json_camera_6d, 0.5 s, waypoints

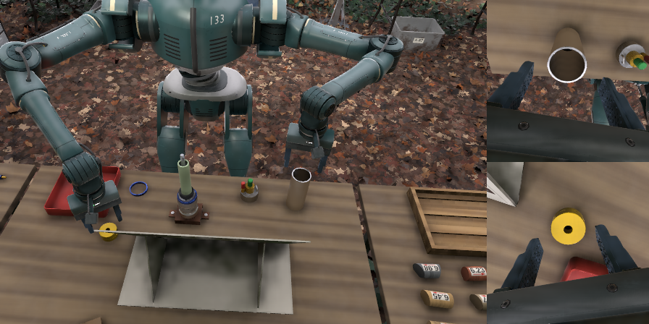R -366 159 950, -3 69 73, -86 35 -37, 64. L 161 7 964, -3 67 74, -98 -18 12, 78. Base. Camera 1633, 4 -68 -73
{"right": {"position": [-0.366, 0.159, 0.950], "rotation": [0.510, 0.635, -0.580, -0.860, 0.353, -0.369], "gripper": 0.064}, "left": {"position": [0.161, 0.007, 0.964], "rotation": [-0.215, 0.716, -0.664, -0.976, -0.181, 0.121], "gripper": 0.078}, "base": [0.000, 0.000, 0.000]}

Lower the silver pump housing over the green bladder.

{"right": {"position": [-0.368, 0.188, 0.981], "rotation": [0.511, 0.636, -0.579, -0.859, 0.354, -0.370], "gripper": 0.060}, "left": {"position": [0.161, 0.007, 0.964], "rotation": [-0.215, 0.717, -0.663, -0.976, -0.181, 0.121], "gripper": 0.078}, "base": [0.000, 0.000, 0.000]}
